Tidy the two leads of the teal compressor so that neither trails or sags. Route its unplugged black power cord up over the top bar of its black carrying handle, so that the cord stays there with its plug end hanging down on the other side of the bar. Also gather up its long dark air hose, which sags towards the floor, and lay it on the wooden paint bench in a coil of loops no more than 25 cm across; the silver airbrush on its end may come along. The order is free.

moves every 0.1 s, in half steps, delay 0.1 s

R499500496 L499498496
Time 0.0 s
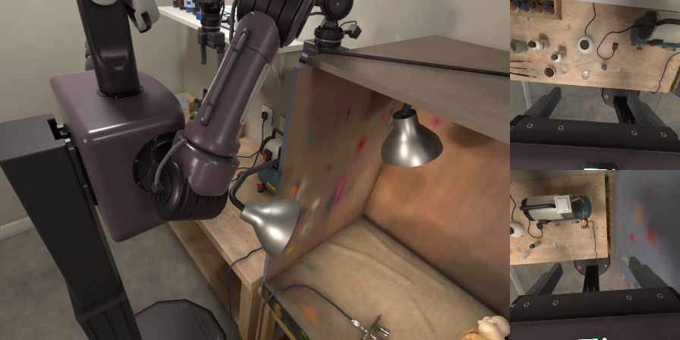C537 R546574431500600500561500421110e508514363 L466589520500600500561500421110e406520473

L498498497
L494498499
L489498502501502497500
L483498507498504494500
L475500513497506492500
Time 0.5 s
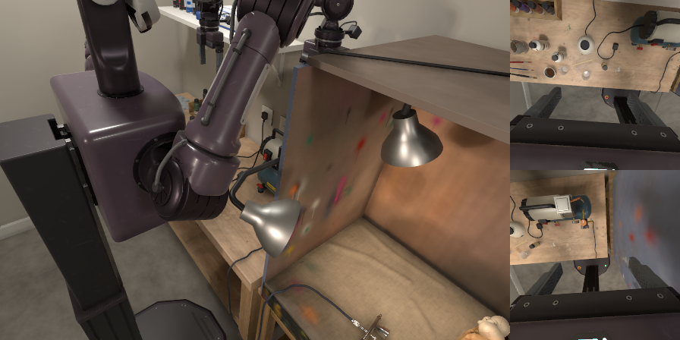C537 R547574431500600500561500421110e508514363 L465589521501600500560499420110e404520473

L467502515497508492500
L464506518496510491500e470520516
L459510518496514488500e462526519
L456514521495516486500e458528517
L452518518497516485500e454532517
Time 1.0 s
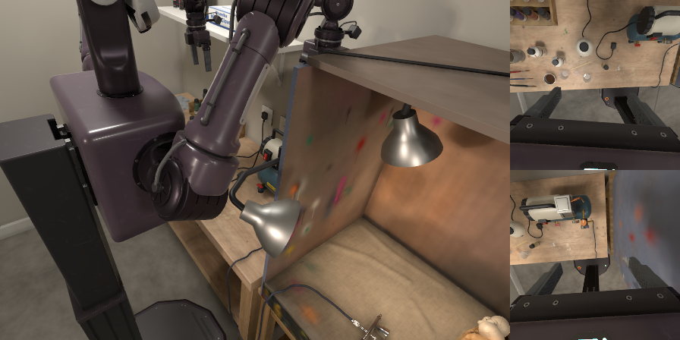C537 R546574431500600500561500421110e508514363 L454592527512599494549489414110e392526477

L451526517496518483500e449540518
L451536514495522482500e449548518
L453546513495524479500e449556518
L454556510496524476500e448562516
L457568508497524475500e451570517
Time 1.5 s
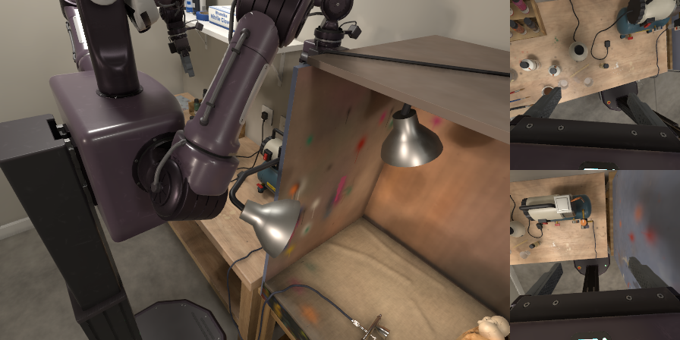C537 R546574431500600500561500421110e508514363 L441603532529594486527477406110e375540481

L460580506499526477500e455580516
L467592501500524478500
L475600495499522481500
L488600489499522484500e486574515
L499600484501520487500e496572515
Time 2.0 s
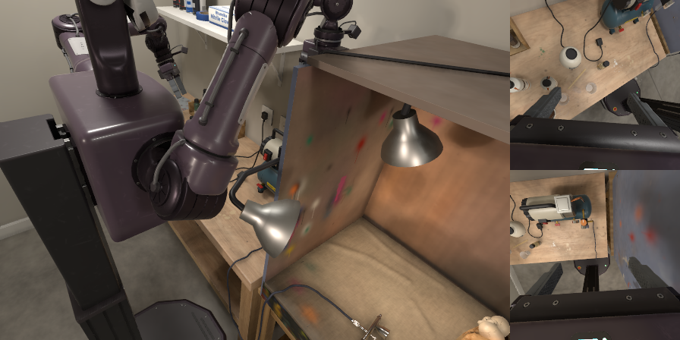C537 R546574431500600500561500421110e508514363 L433629533544587476500473404110e366562484

R499500496 L510600476502522489500e506572515
L523598470502526489500e514572520
L534594465503530491500
L543588461504532492500
L553584456505536494500e544560525
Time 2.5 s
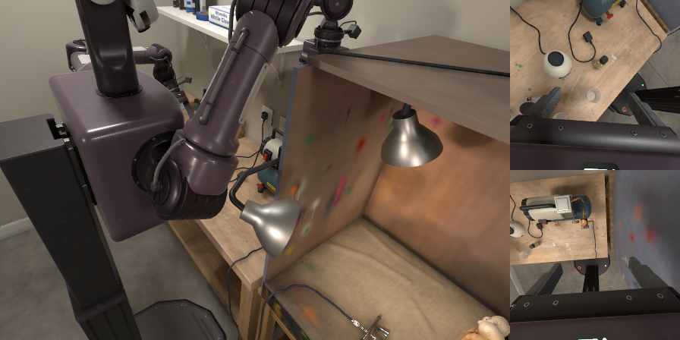C537 R546574431500600500561500421110e508514363 L439654527545583466475476406110e368577488

L560574456509538492500e549548525
L567568456512544492500e561540528
L563562457514544495500e564536526
L558548465517544496500e566526525
L553542468515544497500e567514520
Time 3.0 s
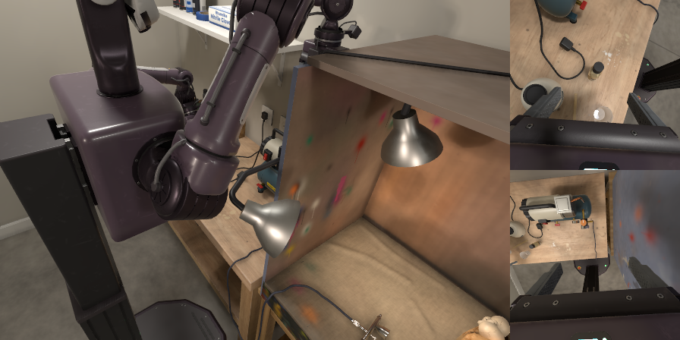C537 R546574431500600500561500421110e508514363 L456673516535584458440486421110e381589494

L551530475518544498500e567504520
L545524484520542498500e562498516
L538518491520540501500e566492515
L533512499521538502500e565486513
L531506506521536502500e559480508
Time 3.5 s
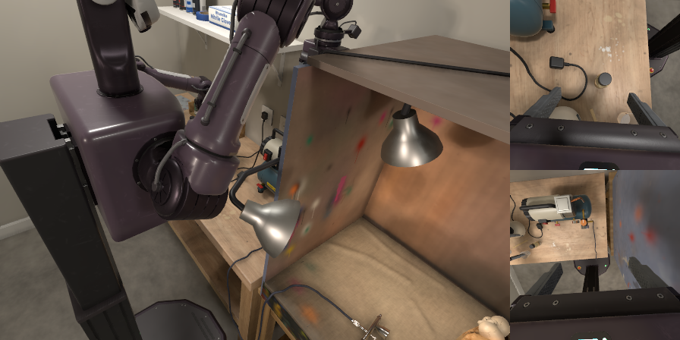C537 R546574431500600500561500421110e508514363 L470681513517591463411498454110e400588499

L524500510521534502500e549482505
L519496516521532502500e548484506
L514494517519528504500e544480504
L512492518518524505500e542478500
L510490518515520504500e536480499
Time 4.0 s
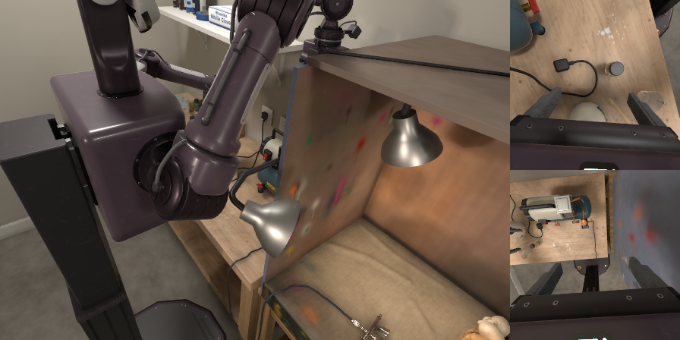C537 R546574431500600500561500421110e508514363 L475681518505597477402501482110e411582501

L509490516514518503500e529484500
L506490515511514502500e524490500
L502492511508510502500e520490501
L501494504506506501500
L500496500
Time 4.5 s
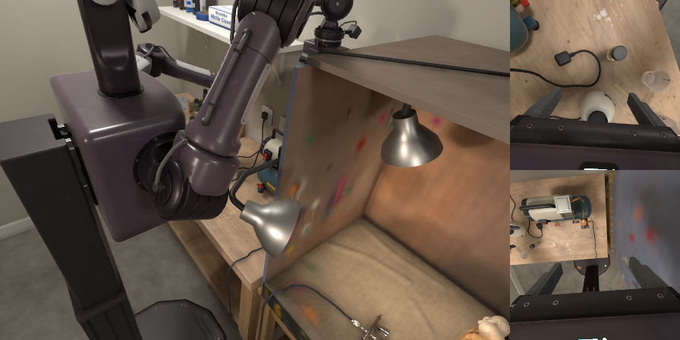C537 R546574431500600500561500421110e508514363 L476679522501599486400500494110e415579501

hold
hold
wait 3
L500496493
hold
L499496496
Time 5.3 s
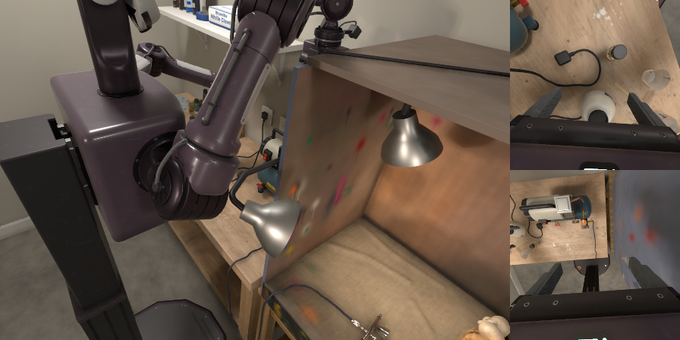C537 R546574431500600500561500421110e508514363 L477679522501599486400500494110e415579501

hold
hold
L495518493500500500476
L490542490501500502460
L488562486501500502460
L489572484500500500460
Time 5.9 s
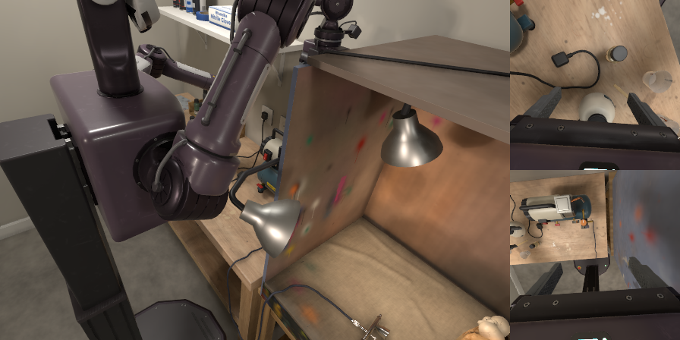C537 R546574431500600500561500421110e508514363 L475685521500599486400500494110e416582501

L490566485
L492554488
L495546489
L498540489502500499460
L499538491502500499460
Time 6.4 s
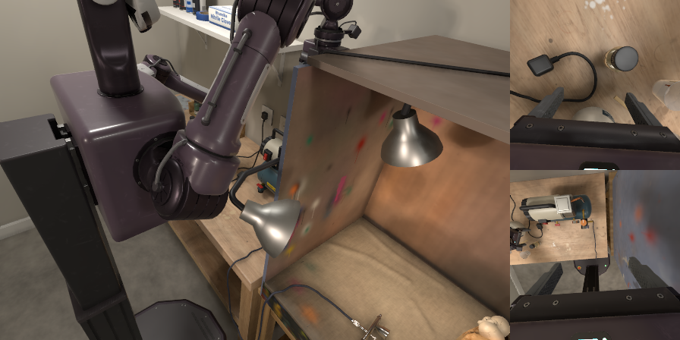C537 R546574431500600500561500421110e508514363 L474701518500599486400500494094e418589500

L499538491500500500460
L500536493500500500462
L500530493
L498516494
hold
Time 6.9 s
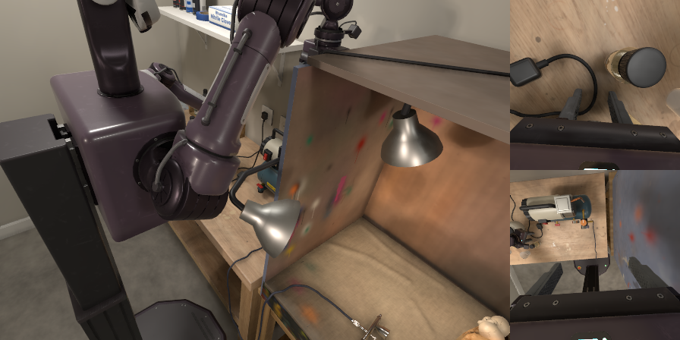C537 R546574431500600500561500421110e508514363 L474712516501599486400500494032e422595498

hold
L501498497500500500468
L501498497
hold
hold
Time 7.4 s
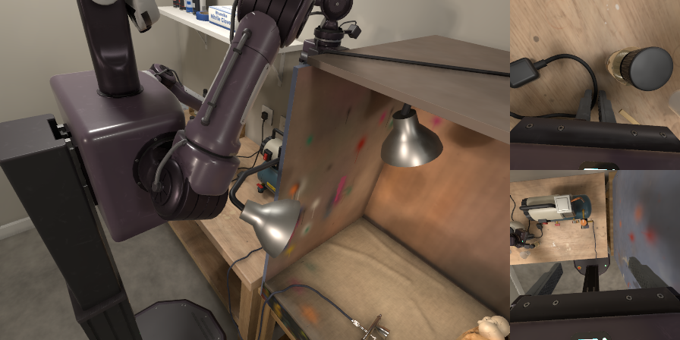C537 R546574431500600500561500421110e508514363 L474712516501599486400500494005e422595498

hold
hold
L503472498503498501500
L509446499507496500500
L512424499510494500500e485458510
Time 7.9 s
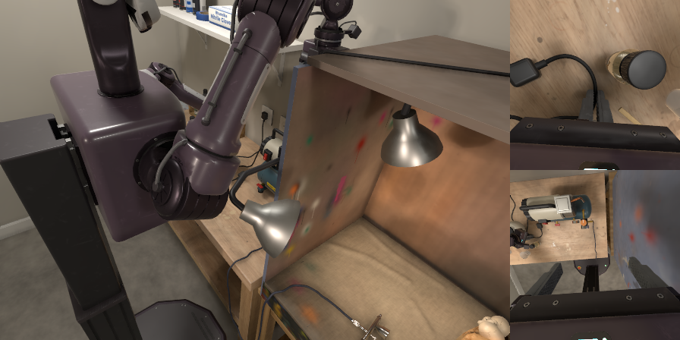C537 R546574431500600500561500421110e508514363 L474708517501599488400500493005e421594498

L512414499508492502500e486452507
L513410498509492503500
L513410498511492502500
L518410495510490500500
L521410488506486498500
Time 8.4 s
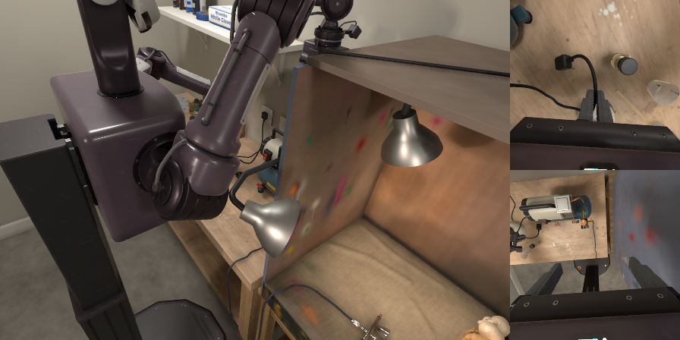C537 R546574431500600500561500421110e508514363 L478685517501600498401500485005e415582501

L531410474504480492500
L539408461503476486500
L546406454500472486500
L549406452499470484500e502474499
L549408452499470484500e503462498
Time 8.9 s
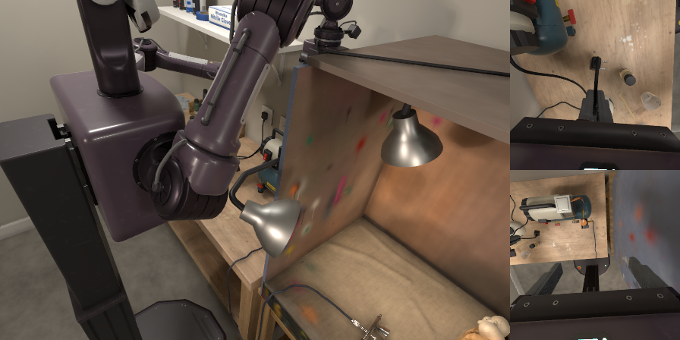C537 R546573431500600500561500421110e508514363 L490657507513599502409512461005e409573501

L546410451499470484500e507454495
L546408451499470484500e513454494
L549406452500470483500e519454492
L549408452499470481500e519450489
L547414455498470482500e519456489
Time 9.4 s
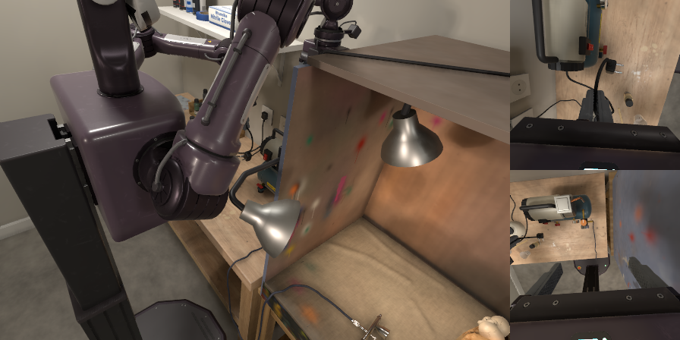C537 R546574431500600500561500421110e508514363 L504632495527596508427526437005e412560499

L546426464495470482500e519472492
L544442472494470480500
L542454483492470478500
L538460488491470480500
L536464489491470480500
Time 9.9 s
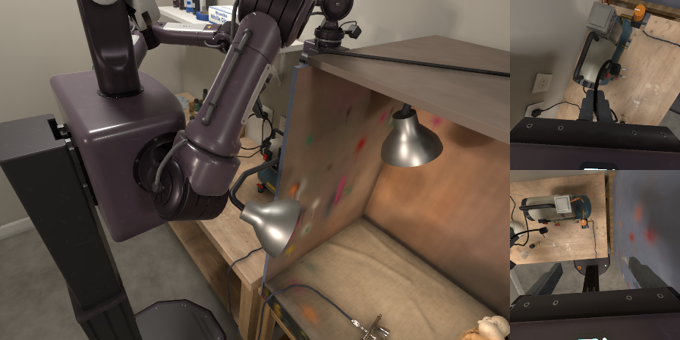C537 R546574431500600500561500421110e508514363 L515618489540591512451532419005e415556497

L538466491491470480500
L539468490491472480500
L538468491490472478500
L537470494490470478500
L540474499489470481500
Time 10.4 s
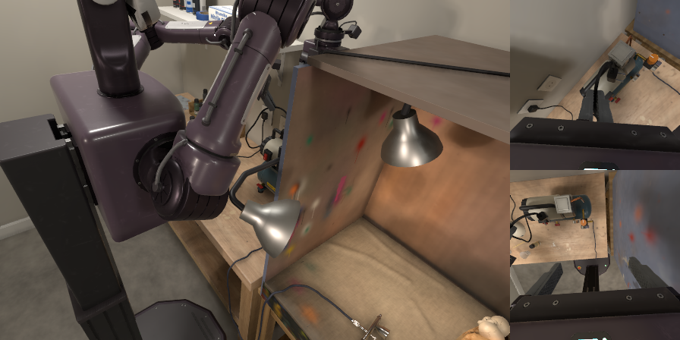C537 R546574431500600500561500421110e508514363 L526609488555582518486530406005e418556497

L542484505487470485500
L545492508485470486500
L545500513484468487500
L544510518484468487500
L544524518485472489500
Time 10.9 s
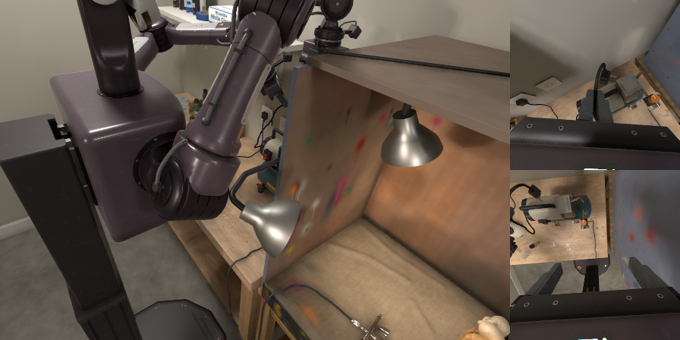C537 R546574431500600500561500421110e508514363 L539608492559577523518516403005e427558496

L541538518484474491500
L532556515488480494500
L524568510494488495500
L521566512497490495500
L521556517497490495500e522528497
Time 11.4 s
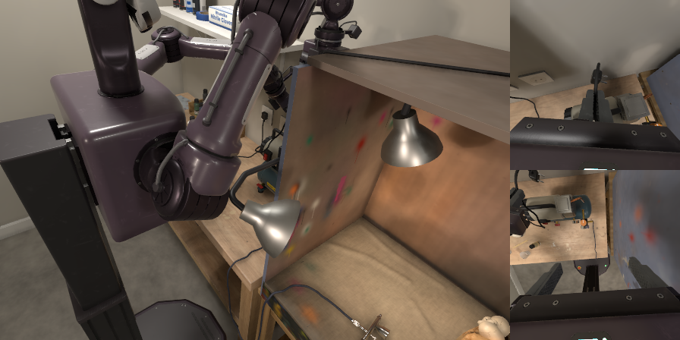C537 R546574431500600500561500421110e508514363 L548624497559577526535505407005e434566496

L526546521498488494500e524520493
L529538524498488494500
L526532523498488494500
L521528520498488494500
L512516511
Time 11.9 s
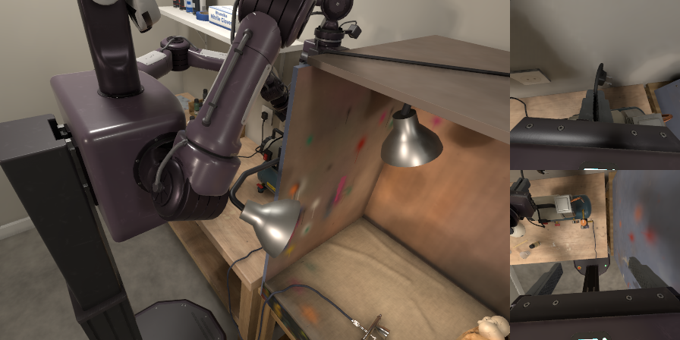C537 R546574431500600500561500421110e508514363 L555635504559574531546501411005e440572494

L504502502500498500500
hold
hold
hold
hold
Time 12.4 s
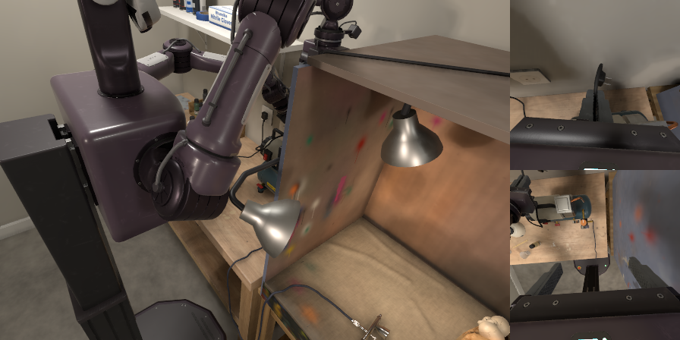C537 R546574431500600500561500421110e508514363 L556635504559575531547500411005e441572494

hold
hold
L498498497502500499531
hold
hold
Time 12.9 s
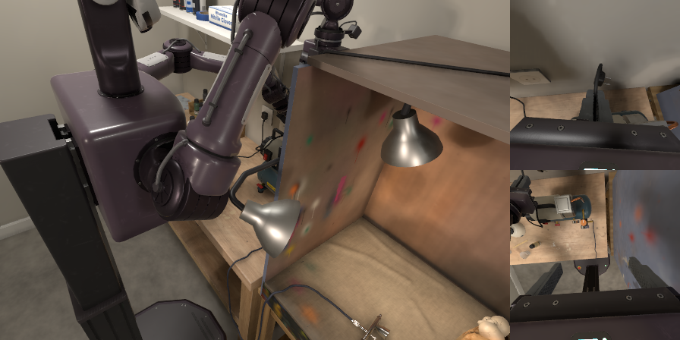C537 R546574431500600500561500421110e508514363 L555636504559574532546501411005e441572494

hold
hold
hold
hold
hold
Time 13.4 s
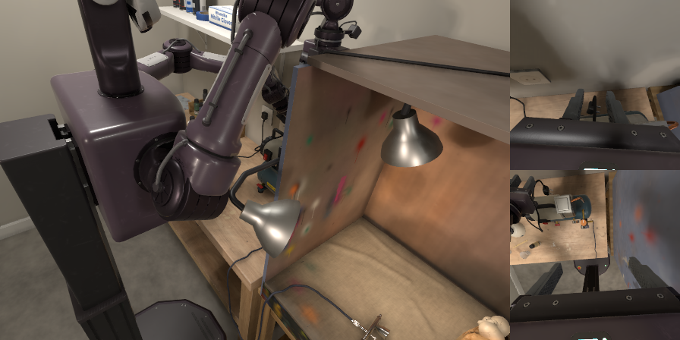C537 R546574431500600500561500421110e508514363 L556636504559574532546501411036e441572494

L486480490
L472462480
L462452473498502501500
L457452469497504499500e470478509
L454460459499514498500e457484512
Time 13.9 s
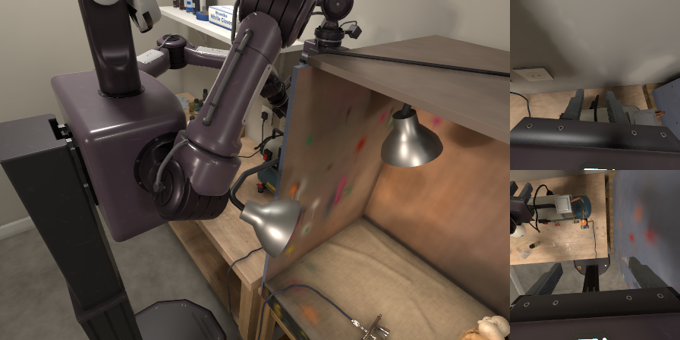C537 R546574431500600500561500421110e508514363 L549628500559574530546500411036e436569496

L452472448502524499500e451494514
L452482441501530497500e444500514
L456490436501534497500
L457496435501536497500
L456498433499538496500
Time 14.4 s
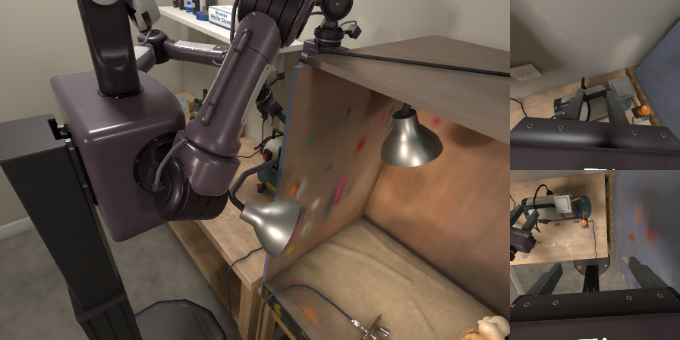C537 R546574431500600500561500421110e508514363 L536622484568572513518500402036e418568500

L458502432499536496500
L460508431499536496500
L466520426499538496500e470516502
L472534424499536496497e481516501
L476542422498536494500e488522501
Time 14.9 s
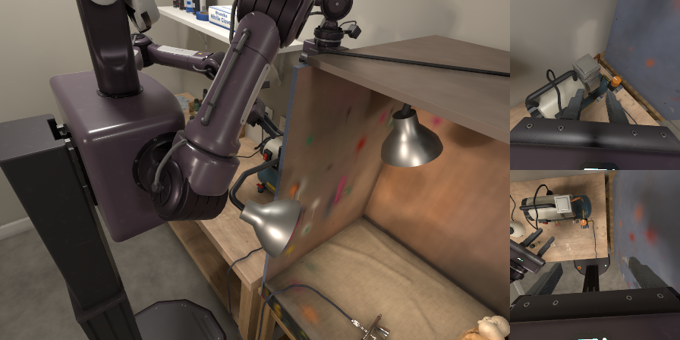C537 R546574431500600500561500421110e508514363 L526627465571569488484500401036e407573501

L476546422498536494500e491524501
L476548422498536494500e497526502
L474550420498536494500e504524499
L474556416497534492500
L476560412495530493500
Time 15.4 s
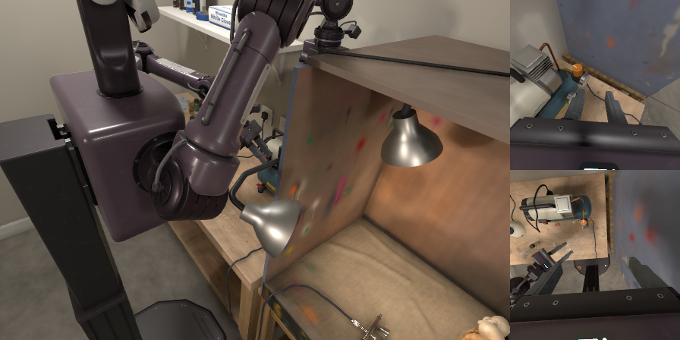C537 R546574431500600500561500421110e508514363 L520639445567565465454500411033e406578501

L480566414495520493497
L485570418494512492500
L485572418494510492500
L483572419494510492496e536552489
L483572419494510492500e539554486
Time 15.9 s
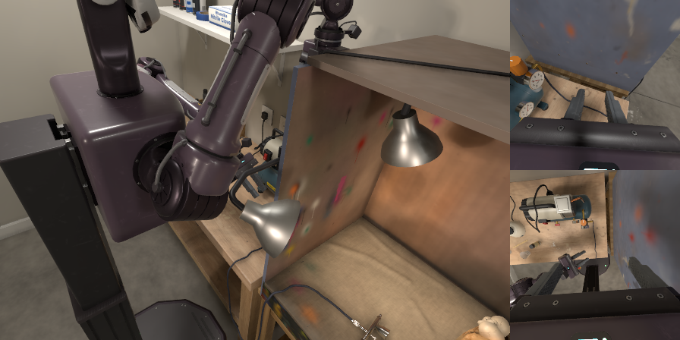C537 R546574431500600500561500421110e508514364 L515660420565557450439500421029e415593499

L484570421494508492500e540560480
L485570418495508493500
L485568418495506493500
L486558420495498493500
L489544420498488497500
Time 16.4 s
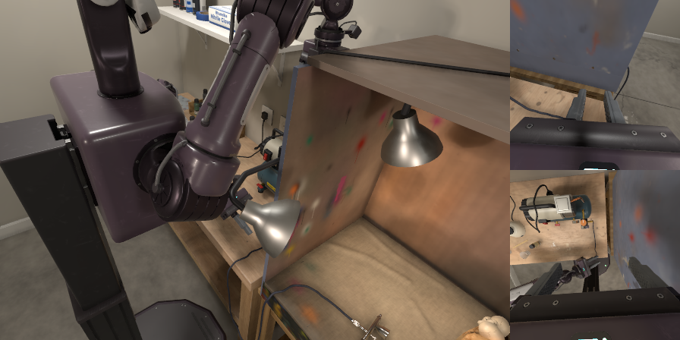C537 R546574431500600500561500421110e508514364 L512678401565551444435500424029e423607494

L490530419499480498500
L490524419500476500500e525572441
L490522419500474500500e524572430
L490522419500472500500e518576417
L490522419500472500500e516576407
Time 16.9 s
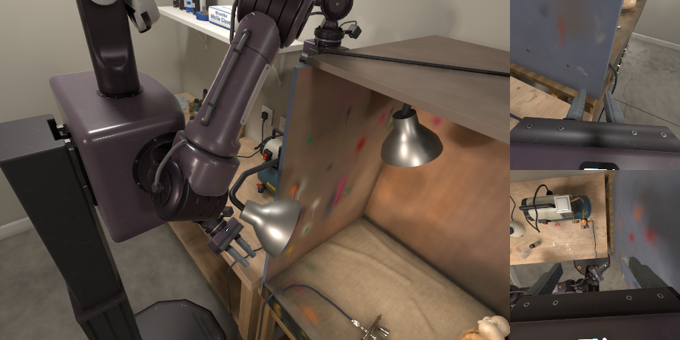C537 R546574431500600500561500421110e508514363 L510687376577550460453500411029e431632474

L491520424500474500497e514568400
L493514437500478500497e509552411
L493510454500484500497e506534431
L496506476500490500497
L498502494500496500497
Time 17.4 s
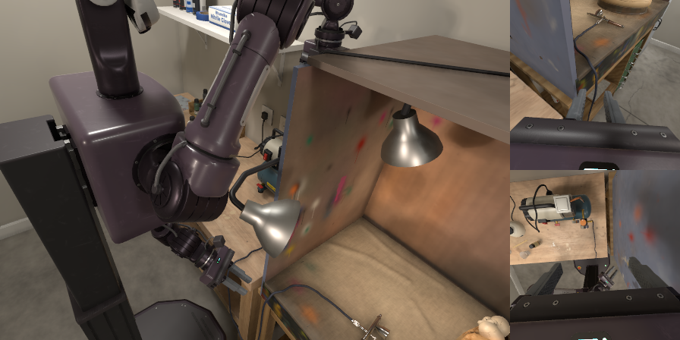C537 R547574431500600500561500421110e508514364 L508690361582550474470499405029e433644453

L498500501500500500497
L498498501500500500497
hold
hold
hold
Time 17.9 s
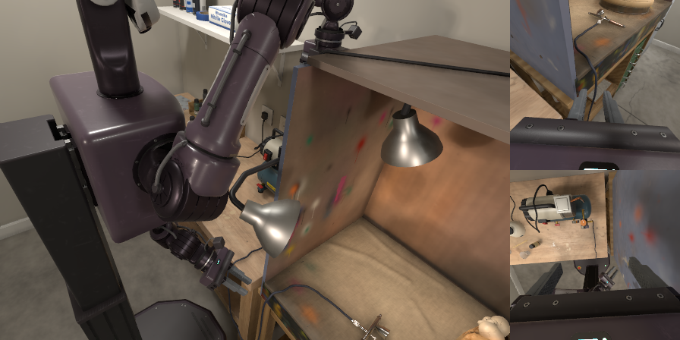C537 R547574431500600500561500421110e508514364 L508690362583550474470499405026e433644453

hold
hold
hold
L497500499
L497502502
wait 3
L513508494
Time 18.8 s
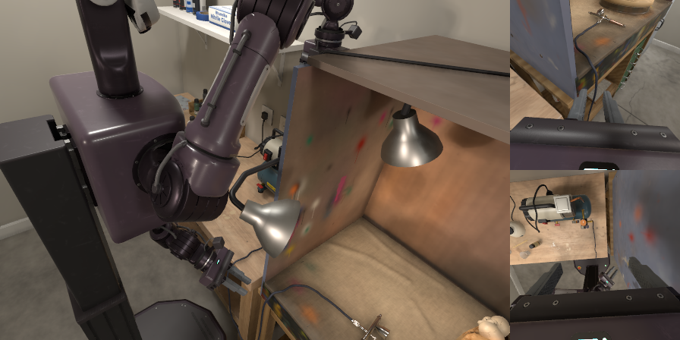C537 R547574431500600500561500421110e508514364 L508691362582550474470499405026e433644454

L528518488502500499500
L534520486
L533522485
L536522485
L534520486
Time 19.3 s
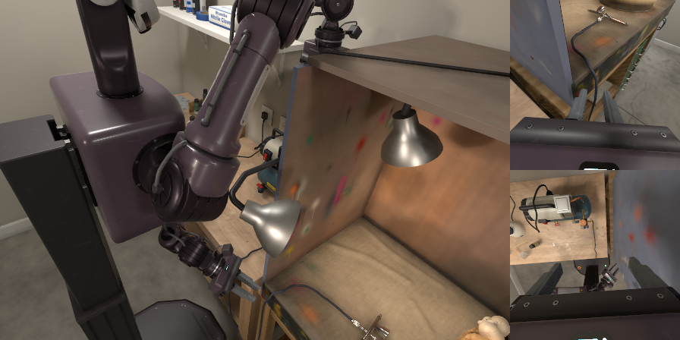C537 R547574431500600500561500421110e508514364 L516695359583550474470500405026e435645449

L533518487e519496482
L526516489
L514510493
L507504500500500500474
hold
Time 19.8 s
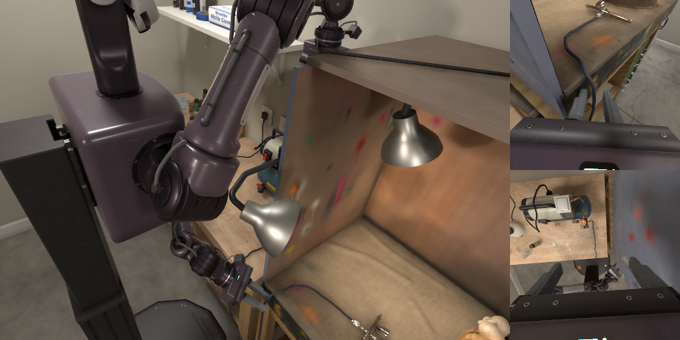C537 R546574431500600500561500421110e508514364 L523700356583550474470500405026e439645443

L504500502
hold
hold
hold
hold
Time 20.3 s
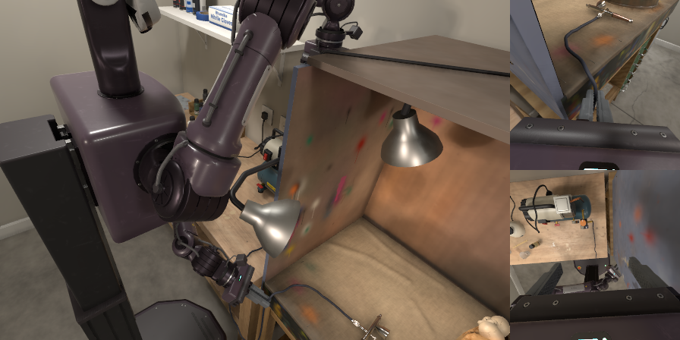C537 R547574431500600500561500421110e508514364 L524700356583550474470500405005e439645443

hold
hold
hold
hold
R496496498 L497496499
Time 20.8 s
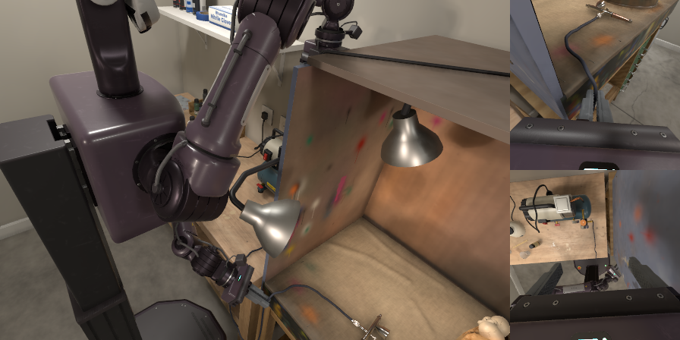C537 R547574431500600500561500421110e508514364 L524700356583550474470500405005e439645443

R496486498e498488501 L497486499e501486502
R494470499e501472502 L498470501e501470502
R496456501e499462506 L499456498e501458502
R497448499e491458511 L499448498e501456504
R497448499e491458511 L497446499e501456504
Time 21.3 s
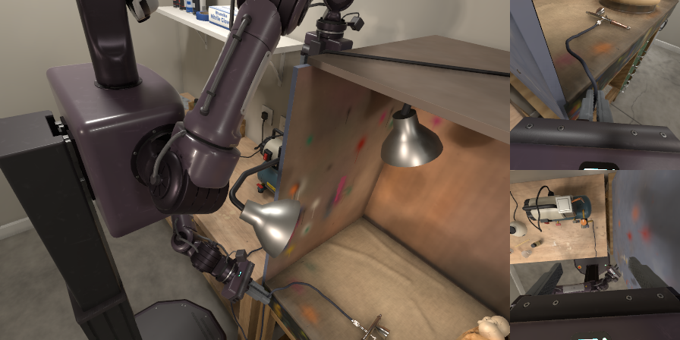C537 R546566431500600500561500421110e506506364 L524693356583550474470500405005e439637444

R497454499e497460507 L498452501e499458503
R497460499e503462505 L498458501e501458502
R496458498e502462506 L497460499e501458502
R496460498e502462503 L499460498e500458500
R497470499e512464496 L499468498e501460497
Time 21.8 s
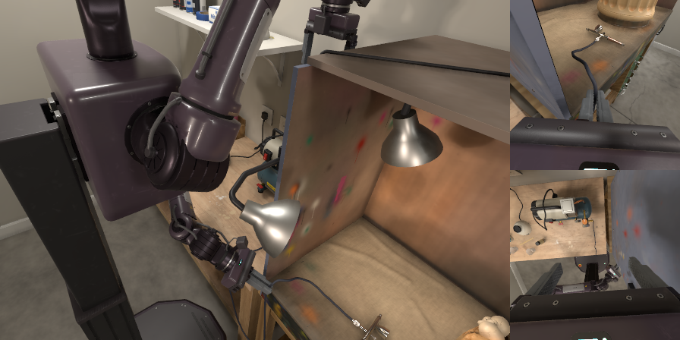C537 R547554431500600500561500421110e506494364 L524680357583550474470500405005e439626444

R497484499e513478498 L497484499e499474498
hold
hold
hold
hold
